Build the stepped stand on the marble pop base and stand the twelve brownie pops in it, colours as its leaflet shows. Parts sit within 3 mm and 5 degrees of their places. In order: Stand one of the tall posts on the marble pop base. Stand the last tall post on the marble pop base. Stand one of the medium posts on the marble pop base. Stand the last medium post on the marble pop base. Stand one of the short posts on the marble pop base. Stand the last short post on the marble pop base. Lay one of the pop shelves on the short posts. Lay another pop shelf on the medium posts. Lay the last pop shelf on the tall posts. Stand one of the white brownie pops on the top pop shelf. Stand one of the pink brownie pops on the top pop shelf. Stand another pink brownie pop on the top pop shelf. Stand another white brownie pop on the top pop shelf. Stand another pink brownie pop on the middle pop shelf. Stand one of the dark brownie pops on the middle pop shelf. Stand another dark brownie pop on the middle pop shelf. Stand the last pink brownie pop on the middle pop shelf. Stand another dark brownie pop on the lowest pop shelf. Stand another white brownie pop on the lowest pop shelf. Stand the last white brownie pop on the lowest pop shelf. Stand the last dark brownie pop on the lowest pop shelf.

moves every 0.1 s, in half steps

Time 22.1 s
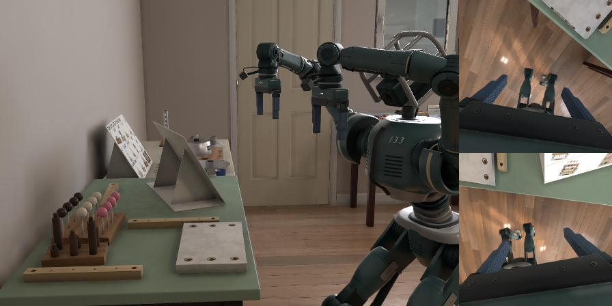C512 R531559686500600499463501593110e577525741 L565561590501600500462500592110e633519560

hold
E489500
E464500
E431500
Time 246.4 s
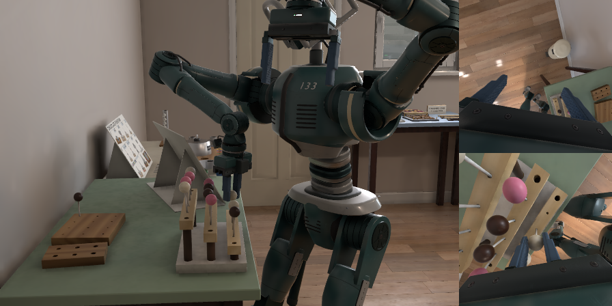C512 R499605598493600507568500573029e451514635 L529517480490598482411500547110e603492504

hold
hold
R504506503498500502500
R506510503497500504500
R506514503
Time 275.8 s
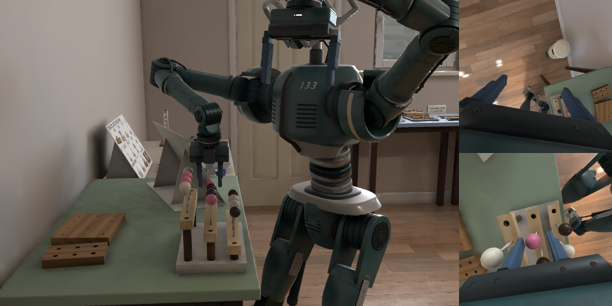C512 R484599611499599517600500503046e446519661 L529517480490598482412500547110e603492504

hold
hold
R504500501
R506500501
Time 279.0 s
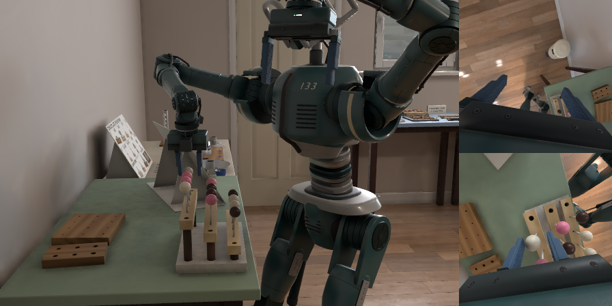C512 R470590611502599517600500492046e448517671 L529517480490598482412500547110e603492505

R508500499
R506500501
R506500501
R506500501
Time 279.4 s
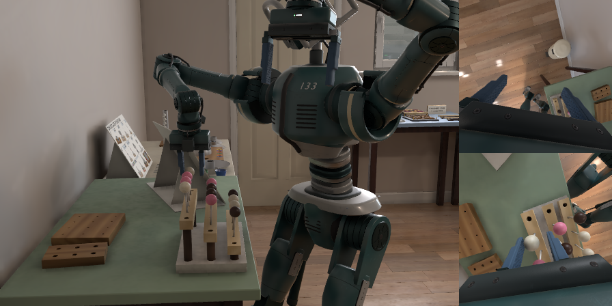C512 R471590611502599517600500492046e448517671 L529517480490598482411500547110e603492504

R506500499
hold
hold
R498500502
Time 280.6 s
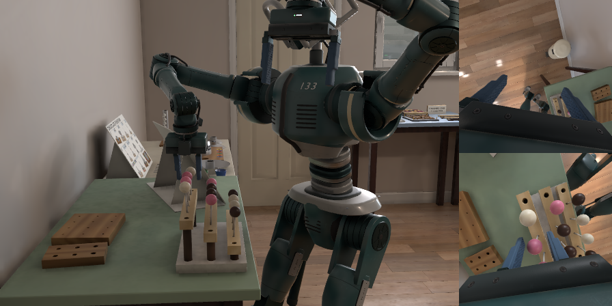C512 R470590600502598517600500492046e447516658 L529517480490598482411500547110e603492505

hold
hold
hold
hold
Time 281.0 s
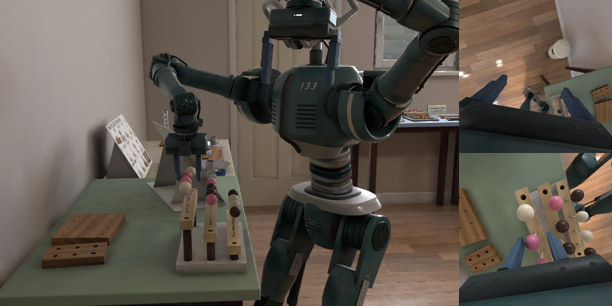C512 R470590597502598517600500492046e447516657 L529517480490598482412500547110e603492505

R502500500
R504500501
R506500501
R506500501
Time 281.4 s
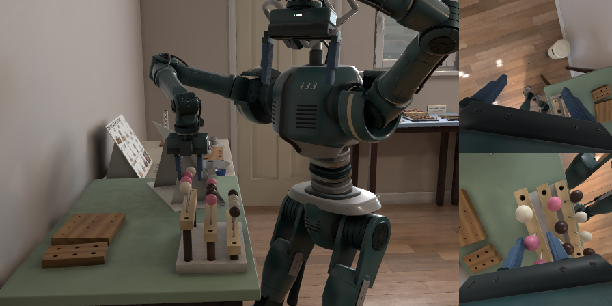C512 R471590598501599517600500492046e447516657 L529517480490598482411500547110e603492505

R506500501
R506500499
R506500499
R506500501
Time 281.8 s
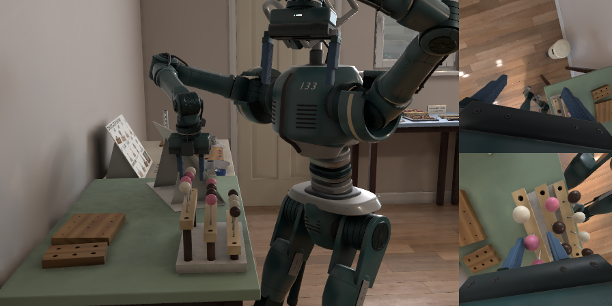C512 R472590597501599517600500492046e447516656 L529517480490598482411500547110e603492505

hold
hold
R498500500
R494500497
R492500489
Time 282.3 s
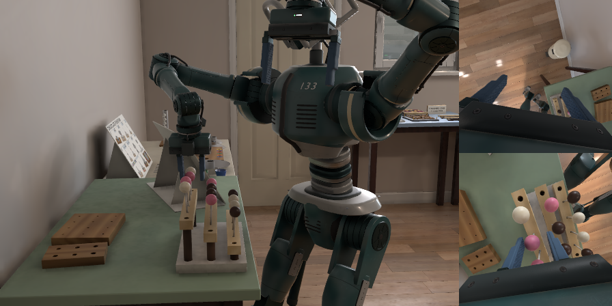C512 R472590597501599517600500492046e447516656 L529517480490598482411500547110e603492504

R491500478e503492478
R491500462e503494462
R493500450
R497502447
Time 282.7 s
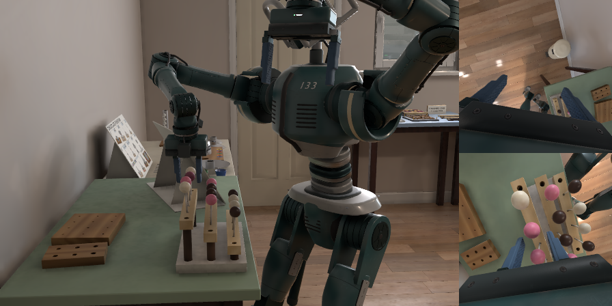C512 R470590590501598517600500492046e447515650 L529517480490598482412500547110e603491504

R501500454
R502500472
hold
hold
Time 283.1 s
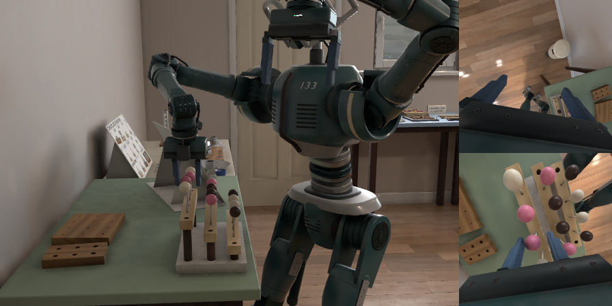C512 R470591584501598517600500492046e448516644 L529517480490598482411500547110e603492504

hold
hold
R502498500
R506498501
R508500499
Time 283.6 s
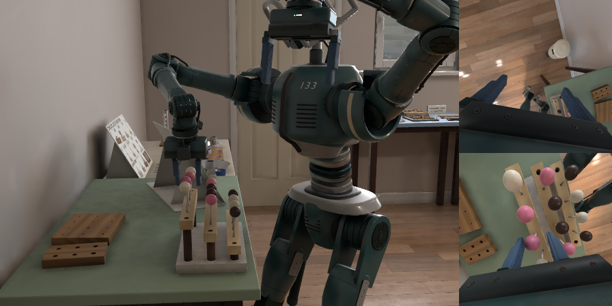C512 R471590584501599517600500492046e448516644 L529517480490598482411500547110e603492504

R508500499
R506500501
R506500501
R506500501
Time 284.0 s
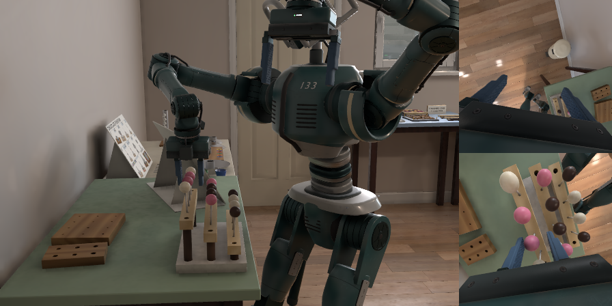C512 R472590584501599517600500492046e448515643 L529517480490598482412500547110e603492504

hold
hold
R498500500
R494500497
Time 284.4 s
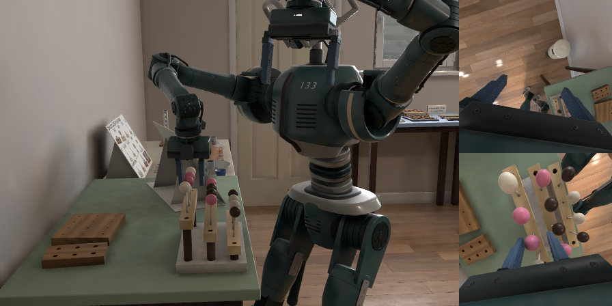C512 R472590584501599517600500492046e448515643 L529517480490598482412500547110e603492504

R493500489
R493500477
R493500463
R493500450
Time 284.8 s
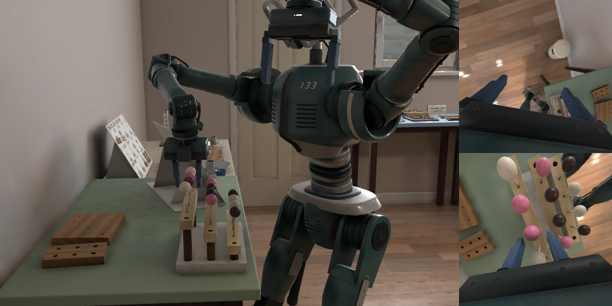C512 R471590578501599517600500492046e449516640 L529517480490598482411500547110e603492504

R497502447
R501502454
R500500474
R499498490
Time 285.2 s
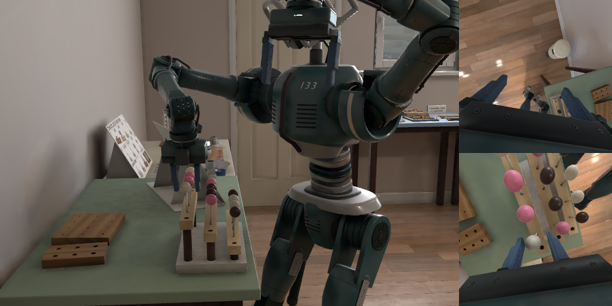C512 R471590570501598517600500492046e451517632 L529517480490598482411500547110e603492504

R500500500500500500500
hold
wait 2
R502500498
R504500499
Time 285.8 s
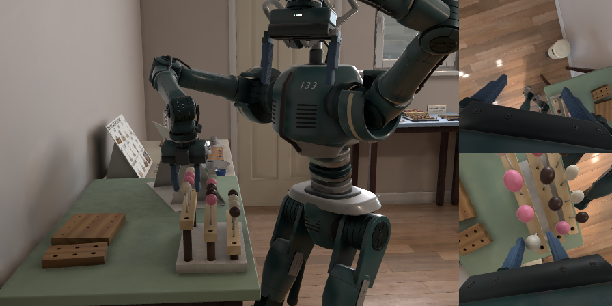C512 R471590570501598517600500492046e451517631 L529517480490598482412500547110e603492504

R506500499
R506500501
R506500501
R506500499
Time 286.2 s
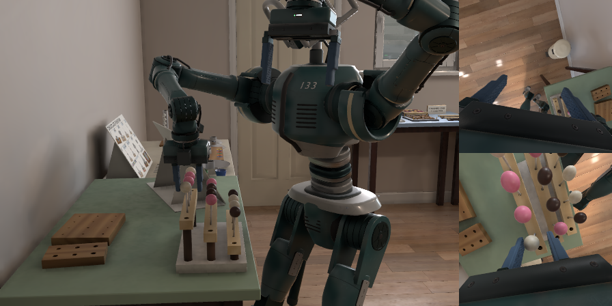C512 R472590571501598517600500492046e451517631 L529517480490598482412500547110e603492504

R506500499
R504500501
R502500500
hold
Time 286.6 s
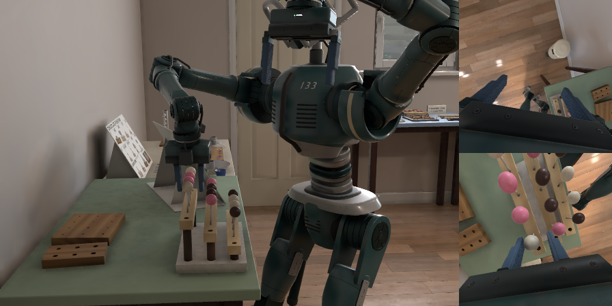C512 R473590570501598517600500492046e451517631 L529517480490598482412500547110e603492504

R498500500
R494500501
R494500501
R494500499
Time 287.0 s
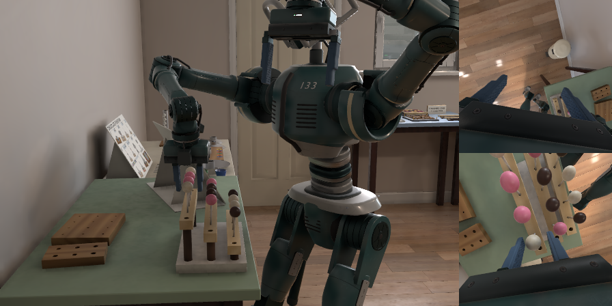C512 R472590570501598517600500492046e451517631 L529517480490598482412500547110e603492504

hold
hold
hold
R500474500
R500446502500500500540
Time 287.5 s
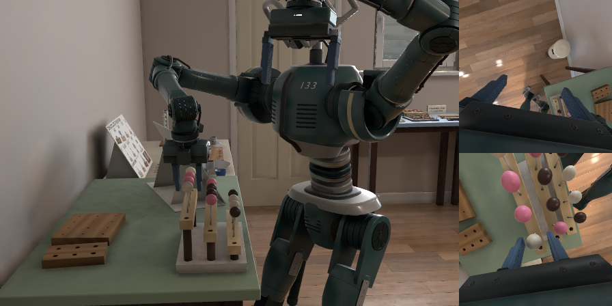C512 R472589570501598518600500492046e451517631 L529517480490598482411500547110e603492504

R497428508500500500540
R495426518500500500540e504462529
R487430536500500500540e502462545
R480434554500500500540e497468562
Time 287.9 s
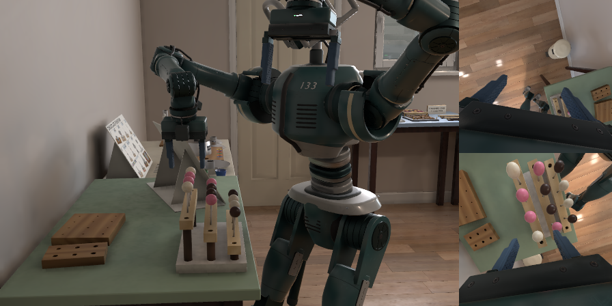C512 R470574574501598517600500492074e452509637 L529517480490598482411500547110e603492504

R476438569500500500536e493476576
R473442573e495480580
R476452565e498486570
R482462552e502490555
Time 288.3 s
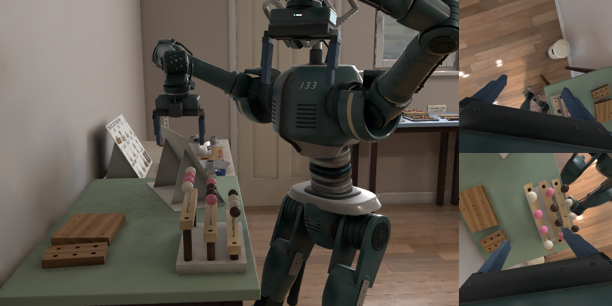C512 R466563587501599517600500492106e451505653 L529517480490598482412500547110e603492504

R490478529
hold
hold
R500500500
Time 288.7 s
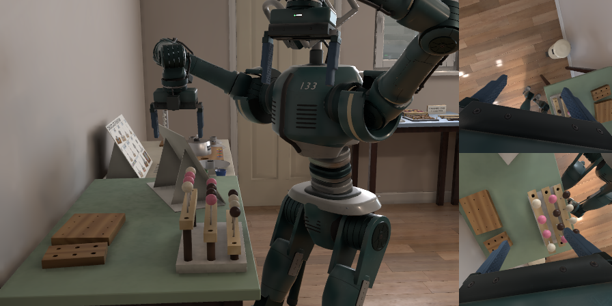C512 R464559592501599517600500492110e451504657 L529517480490598482411500547110e603492504

hold
hold
hold
hold
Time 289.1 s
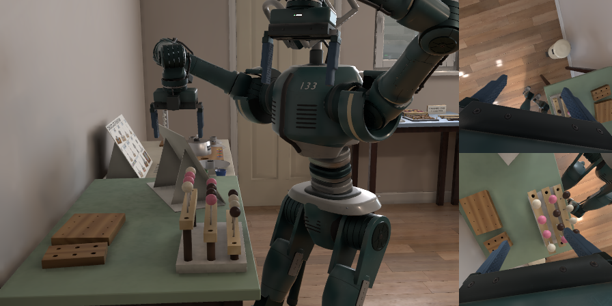C512 R464559592501598517600500492110e451504657 L529517480490598482411500547110e603492504

hold
hold
hold
hold
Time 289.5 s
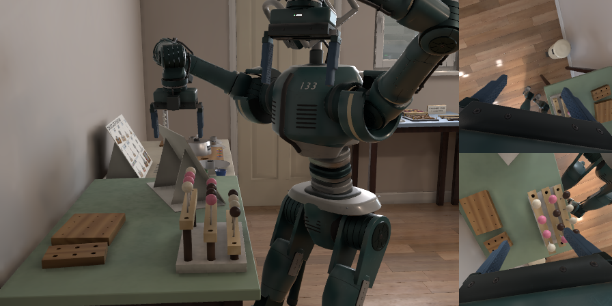C512 R464559592501598517600500492110e451504657 L529517480490598482412500547110e603492504

done
